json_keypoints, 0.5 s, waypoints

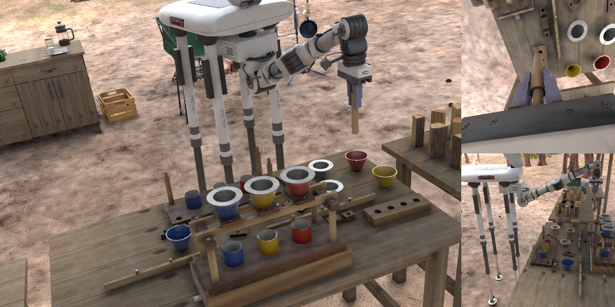R 884 -100 448, 1 1 -100, -98 21 -1, 19. Base. Camera 1891 -1085 1010, -79 43 -45, 52 84 -12
{"arm": {"points": [882.5, -101.1, 568.3, 902.6, -104.0, 448.5, 864.6, -95.9, 448.2]}, "base": [0.0, 0.0, 0.000]}

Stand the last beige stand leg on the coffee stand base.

{"arm": {"points": [882.5, -101.6, 568.2, 898.2, -103.4, 448.3, 869.0, -97.3, 448.1]}, "base": [-26.0, -95.5, 0.002]}
